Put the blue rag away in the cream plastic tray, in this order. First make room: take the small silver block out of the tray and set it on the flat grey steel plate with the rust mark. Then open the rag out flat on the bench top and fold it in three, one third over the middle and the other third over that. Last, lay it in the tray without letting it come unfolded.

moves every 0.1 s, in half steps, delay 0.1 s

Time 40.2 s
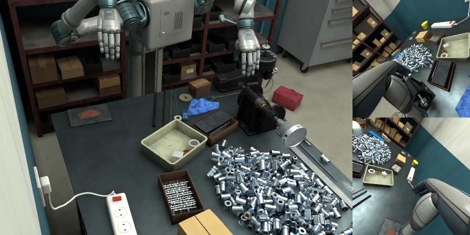C538 R458651542500600499518499402093t515490622i521603619m504605623r487605619l472601598e399666595 L575668555500600499482501598093t515510622i521397619m504395623r487394619l472398598e568604665

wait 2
Li501500500r500508502l500502501
Li502500500m501500500r500536501l501519507
Li502500500m502500500r501558485l504543503
Lr503559464l508560482
Lr504537463l509547467
Lr503515473
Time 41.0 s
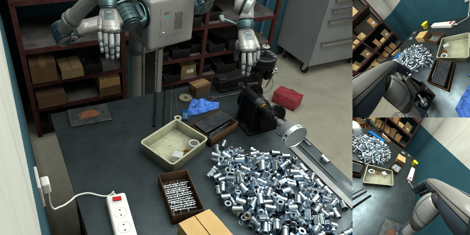C538 R458651542500600499518499402093t515490622i521603619m504605623r487605619l472601598e399666595 L575668555500600499482501598093t515510622i523397619m506395623r489454606l476443601e568604665

Lr501502490l503506488
Lr500501495l501501498
Ll501501498
Ri501500500r500493502l500498501 Lr500501497
Ri502500500m501500500r500464501l501481507
Rm502500500r501442485l504457503 Ll501500498
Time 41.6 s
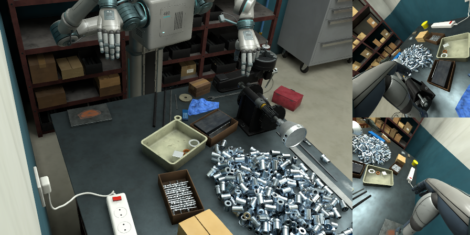C538 R458651542500600499518499402093t515490622i521603619m504605623r487604620l472601599e399666595 L575668555500600499482501598093t515510622i523397619m506395623r491468580l481468572e568604665

Rm502500500r503440464l509440482
Ri501500500r504463462l509453467
Rr503485473
Rr501498490l502495488
Rt500501500i500499500m500499500r500499495l502498494 Lt500499500i500501500m500501500
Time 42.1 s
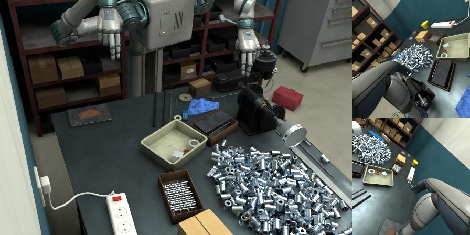C538 R458651542500600499518499402093t515490622i524603619m506605623r491532584l480534577e399666595 L575668555500600499482501598093t515510622i523397619m506395623r491468578l482468571e568604665

R508508492500502500500t500512500i500490503m500488500r500499497 Lt500488500i500511503m500512500
R522522478500506498500i500490503 Li500510503
R536538462500510498500t500511500m500489500 Lt500489500m500511500
R548552450500514498500t500512500i500490502m500489500r500500499 Lt500488500i500513502m500512500
R557558443500514498500t500511500i500488501m500488500 Lt500489500i500511501m500512500
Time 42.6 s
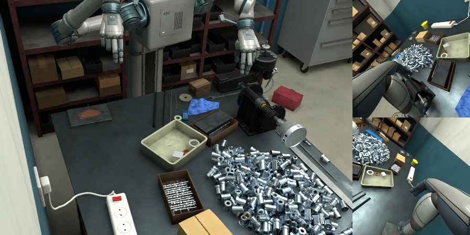C538 R463655538501600499514499401077t515502622i524594622m506593623r491531579l482532571e400664594 L575668555500600499482501598077t515498622i523406622m506407623r491468578l482468571e568604665

R559560441498516496500t500509500i500488501m500488500 Lt500491500i500512501m500512500
R559560441498516496500t500506500i500491500m500495500 Lt500494500i500510500m500512500
R559560443498516496500t500505500i500499500m500496500 Lt500495500i500509500m500512500
R559560443498516496500t500504500i500500499 Lt500495500m500506500
R559562441498516496500t500499500i500499500 Lt500493500i500508500m501505500
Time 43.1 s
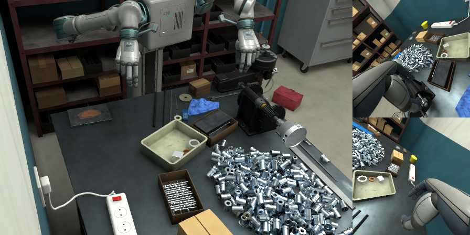C538 R478671522503600499500499400049t515515622i524579623m506580623r491531578l482532571e405656588 L575668555500600499482501598045t515485622i523424623m506426623r491468578l482468571e568604665

R559562439498516496500t500501500 Lt500492500
R561562439498516496500t500501499i500498500m500497499 Lt500492500
R561560439498516496500t501509498i499495499m500494498r500499497l501500498 Lt500497499i500504499m500504499r500501499
R559560441498516496500t500502500i500498500m500498500r500500499l500501500e572478461 Lt501491497i500506499m499507498r500501496l501500497
R559560441498516496500t500498501i500501500m500502501e578490461 Lt500498500i500499500m499500500r500500499l501500500
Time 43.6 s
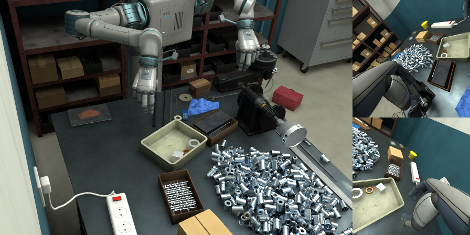C538 R494687506506600499485499401042t515519621i524576623m506575622r491531578l482532570e420646578 L575668555500600499482501598028t515475622i523433623m507432623r491468578l482468570e568604665

R561562441498518496500t499496501r500500501e586496463 Lm500497501r500500501
R559560443498516496500l501500501e588502467 Lt499502501
R557558443498516496500m500501500e588510473
R548548450498514496500
R538538462498510496500
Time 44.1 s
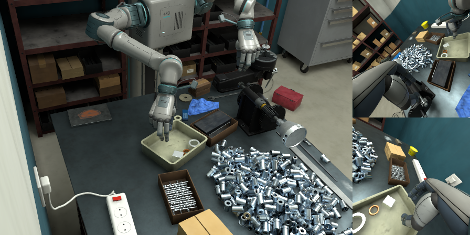C538 R511705489508600497470500405045t515518622i524577623m506577623r492531578l482532571e447646567 L575668555500600499482501598026t515473622i523432623m506432623r491469578l482468570e568604665

R522522478498506498500
R510508492
R502500498
hold
hold
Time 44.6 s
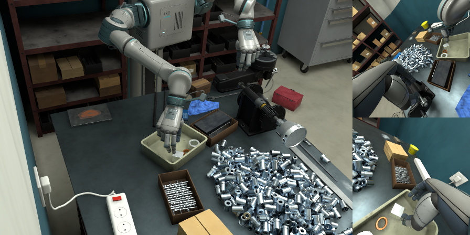C538 R516709485509599496466500406045t515517622i524577623m506577623r492531578l482532571e453648567 L575668555500600499482501598026t515473622i523432623m506432623r491469578l482468570e568604665

R502514502
R504534502
R506550502
R508554502
R508548502e506522498
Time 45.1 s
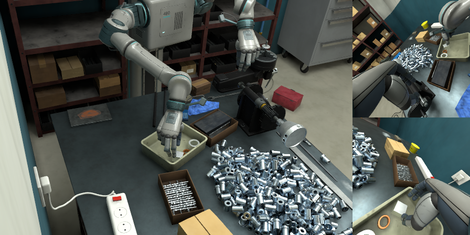C538 R517717485509599496466500406045t515517622i524577623m506577623r492531578l482532571e455650566 L575668555500600499482501598026t515473622i523432623m506432623r491469578l482468570e568604665

R504536500
R500524500
hold
R500502500
hold
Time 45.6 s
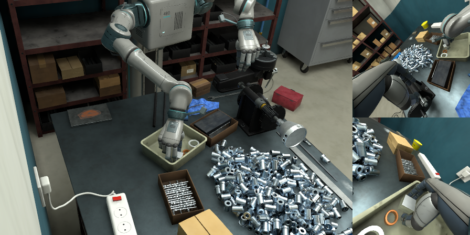C538 R518724486509599496466500406045t515517622i524577623m506577623r492531578l482532571e456653565 L575668555500600499482501598026t515473622i523432623m506432623r491469578l482468570e568604665

Rt500502500i500499500m500499500
Rt500513500i500488500m500488500
Rt500512500
Rt500503499i500499500m500498499
Rt501509497i500498499m500497498r500500497l501500498
Rt502517494i499494498m500492497r500499496l501499496
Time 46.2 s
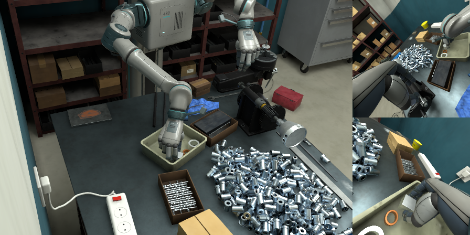C538 R518724485509599496466500406029t515525622i524570623m506570623r492531578l482532570e456653565 L575668555500600499482501598026t515473622i523432623m506432623r491469578l482468570e568604665

Rt502520493i499490498m500489496r500499496l502499496
Rt501518494r500499496l502499496
Ri499490498m499489496r500499496l502500496
Rr500499496l501499496
Ri499491498r500499496l501499496
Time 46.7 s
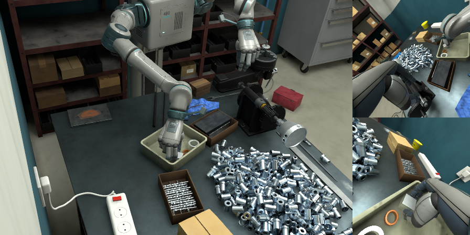C538 R518724485509599496466500406025t515528621i524568623m506569622r492529572l484531563e456653565 L575668555500600499482501598026t515473622i523432623m506432623r491469578l482468570e568604665

Rm500490497r500499496l500499496
R500488500r500499496
R498470502r500499496
R496454502r500500496l500501499
R496442502
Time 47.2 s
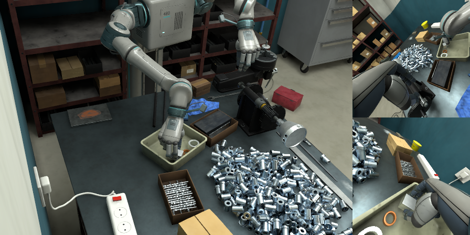C538 R517720486509599496466500406025t515528621i524568622m506569622r492528567l483530559e455652566 L575668555500600499482501598026t515473622i523432623m506432623r491469578l482468570e568604665

R498444502
R498454502r500500497l501501499
R498472500
hold
hold
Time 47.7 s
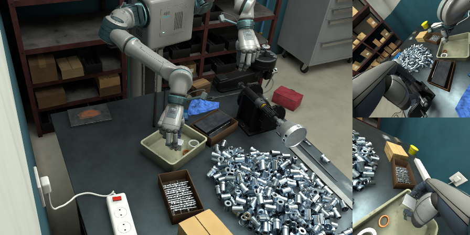C538 R517708486509599496466500406025t515528621i524568622m506569622r492528565l483531556e453647567 L575668555500600499482501598026t515473622i523432623m506432623r491469578l482468570e568604665

R498498502
R480496514e470502502
R458492526e442500507
R436490539e416496517
R422490551502500498500e402502525
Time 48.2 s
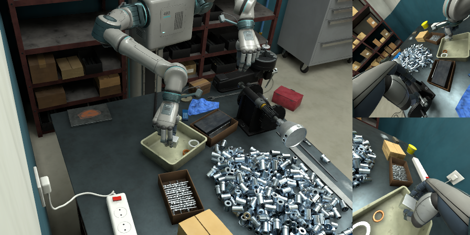C538 R510707490509599496466499406025t515528621i524568622m506569622r492528564l483531556e446646568 L575668555500600499482501598026t515473622i523432623m506432623r491469578l482468570e568604665

R413492557
R411496557
R414498555
R409502557
R409504559
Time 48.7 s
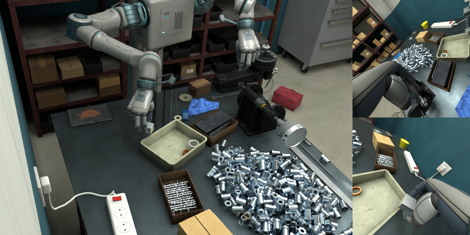C538 R487706504510599496466500406025t515528621i524568622m506569622r492528564l483531556e419650577 L575668555500600499482501598026t515473622i523432623m506432623r491469578l482468570e568604665

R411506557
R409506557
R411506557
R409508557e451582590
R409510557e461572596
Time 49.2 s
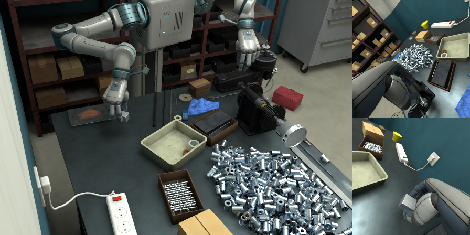C538 R461707521511599496466500406025t515528621i524568622m506569622r492528564l483531556e396675602 L575668555500600499482501598026t515473622i523432623m506432623r491469578l482468570e568604665

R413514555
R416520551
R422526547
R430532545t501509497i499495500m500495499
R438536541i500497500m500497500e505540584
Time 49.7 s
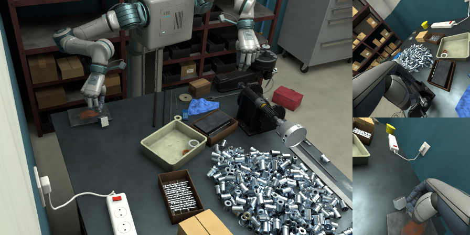C538 R439713535510599496466500406000t517546616i523559621m506559619r492528564l483531556e391690628 L575668555500600499482501598026t515473622i523432623m506432623r491469578l482468570e568603665

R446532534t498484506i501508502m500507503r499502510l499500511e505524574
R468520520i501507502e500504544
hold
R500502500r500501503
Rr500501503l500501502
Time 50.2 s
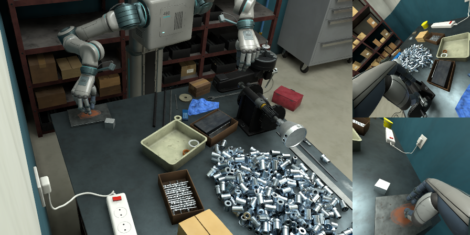C538 R432718539510599496466500406020t515530621i523565623m506565622r491530575l482531566e392693638 L575668555500600499482501598026t515473622i523432623m506432623r491469578l482468570e568604665

Rl500501502
Rt500498501i500502500m500502501l500501504
R508490494500498502500t501490501i500510500m500510501r500500501
R518478486502496504500
R536480476502494506500t500493500
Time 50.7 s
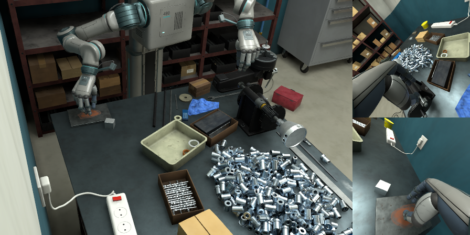C538 R433716538509600497467500406032t515524622i523571623m506571623r491531578l482532570e392692637 L575668555500600499482501598026t515473622i523432623m506432623r491469578l482468570e568604665

R556488465502492508500
R564498459502492508500
R562504461504492508500
R554504466502494508500
R542504474500494506500
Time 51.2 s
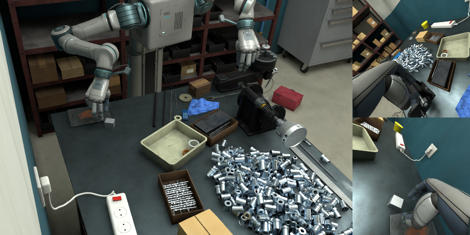C538 R449715528501600500474500404040t515520622i523575623m506575623r491531579l482532570e392680614 L575668555500600499482501598026t515473622i523432623m506432623r491469578l482468570e568604665

R524502486
hold
hold
R498516502
R498532502
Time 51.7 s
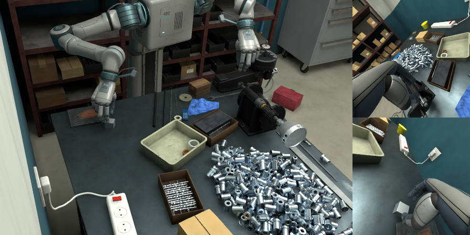C538 R452715527500600500475499403040t515520622i523575623m506575623r491531579l482532570e393678610 L575668555500600499482501598026t515473622i523432623m506432623r491469578l482468570e568604665

R498536502
R500530502
R500526502
R500520500
R500512500
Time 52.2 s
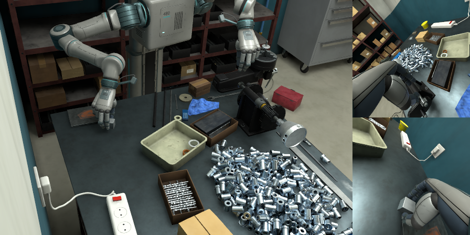C538 R451723527500600500475500403040t515520622i523575623m506575623r491531579l482532570e392679611 L575668555500600499482501598026t515473622i523432623m506432623r491469578l482468570e568604665

Rt500499500
hold
hold
Rt500511500i500492500m500488500
hold
Rt500505500i500492500m500493500
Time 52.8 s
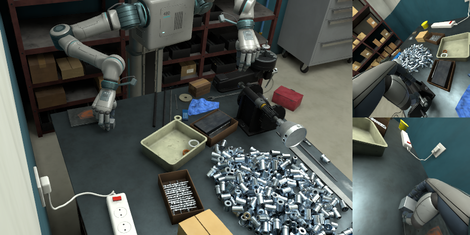C538 R451724527500600500475500403029t515526622i524571623m506569624r491531579l482532570e392679611 L575668555500600499482501598026t515473622i523432623m506432623r491469578l482468570e568604665

Rt500505498i500495499m500496498r500500499
Rt501517494i499491498m500490496r500499496l501500498
Rt502528488i498487496m500485493l501499496
Rt503530487i498486496m499484493r500499496l502499496
Ri498485496m499483493r500499496l502499496
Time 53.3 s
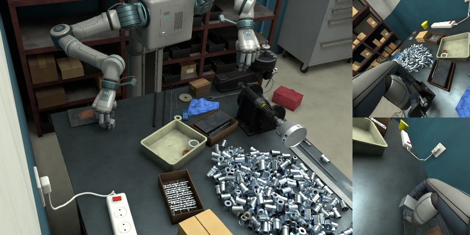C538 R451724527500600500475500403022t516529622i523565623m507567623r492531576l482531567e392679611 L575668555500600499482501598026t515473622i523432623m506432623r491469578l482468570e568604665

Rt503529487r500499496l501499496
Rr500499496l501499496
Rt502527488i499486496m499484493r500499496l501499496
R498488502t501525490i499487497m499485494r500499496l501500497
R496470502t501523490m500486494r500499496e502508502
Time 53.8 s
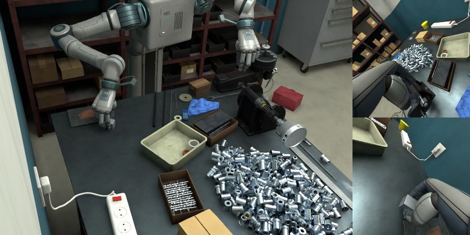C538 R451724527500600500475500403022t516529622i524566623m506567623r492529570l484530561e392679611 L575668555500600499482501598026t515473622i523432623m506432623r491469578l482468570e568604665

R488460506t501523491i498488497r500499496l500501498e500516512
R478466514t501522491i499489497m500487495r500499496
R476476514t501522492r500500496l500501499
R486490508i499490497m499488495l500500499
hold
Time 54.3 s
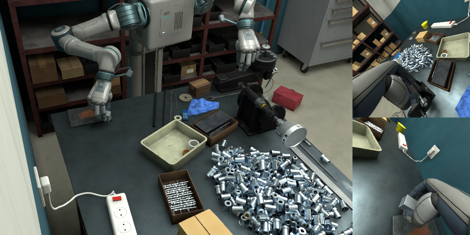C538 R447716529500600499475499403023t516528622i524565623m507567623r492528566l483531557e391682616 L575668555500600499482501598026t515473622i523432623m506432623r491469578l482468570e568604665

Rt501524491i498489498m499487495r500501497
Rt501526489i498488497m499486494
R488500508t502527488i498487496m499484493
R468500520t502526489i498487496m499485494
R452502532
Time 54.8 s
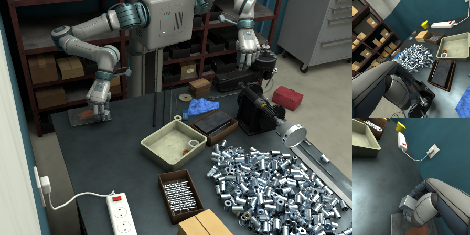C538 R445716531500600500475500403022t516529621i524565623m507567623r492529564l483531556e391683617 L575668555500600499482501598026t515473622i523432623m506432623r491469578l482468570e568604665

R440504539t502527489
R440508537
R452514530
R466518520e508520542
R484520510
